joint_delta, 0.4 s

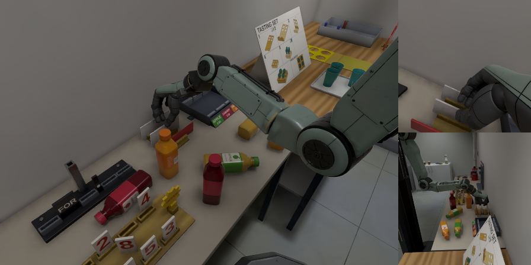R joints 3 7 90 21 -59 -11, 634 72 86, 3 25 -97, 99 13 6, 14, tips 20 40 149, 30 73 150, 8 73 150, -13 49 80. Torso joints 780. Base. Camera 86 388 606, 56 -48 -68, -64 -77 2

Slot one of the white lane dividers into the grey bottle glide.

R500501455511541481501t500500500i500500500m500500500r500500500
